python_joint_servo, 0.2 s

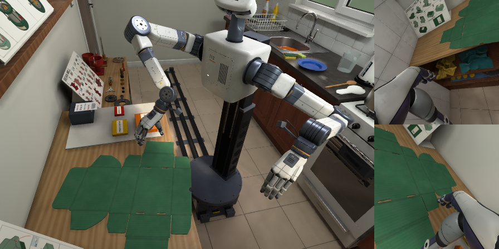R joints 111 13 -132 116 50 -61 122, 504 -28 939, 3 1 -100, 100 -1 3, 96, tips 15 -12 123, 21 106 124, 4 106 125, -13 107 122, -28 104 102. L joints -54 51 68 129 76 -72 2, 322 494 1013, 0 0 -100, -100 0 0, 96, tips 15 12 123, 21 -106 124, 4 -106 125, -13 -107 122, -28 -104 102. Torso joints 732. Base. Camera 886 635 1654, -52 -57 -64, -77 64 5
right.servo_j([1.936, 0.223, -2.298, 2.023, 0.867, -1.070, 2.122])
right.gripper.move(0.096)
right.move_thumb(0.015, -0.012, 0.123)
right.move_index(0.021, 0.106, 0.124)
right.move_middle(0.004, 0.106, 0.125)
right.move_ring(-0.013, 0.107, 0.122)
right.move_little(-0.028, 0.104, 0.102)
left.servo_j([-0.940, 0.888, 1.184, 2.251, 1.320, -1.257, 0.035])
left.gripper.move(0.096)
left.move_thumb(0.015, 0.012, 0.123)
left.move_index(0.021, -0.106, 0.124)
left.move_middle(0.004, -0.106, 0.125)
left.move_ring(-0.013, -0.107, 0.122)
left.move_little(-0.028, -0.104, 0.102)
torso.move(0.732)
base.move(0.000, 0.000, 0.000)

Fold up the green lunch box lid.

right.servo_j([1.949, 0.219, -2.309, 2.038, 0.951, -1.127, 2.221])
left.servo_j([-0.940, 0.889, 1.187, 2.252, 1.321, -1.260, 0.036])
torso.move(0.731)
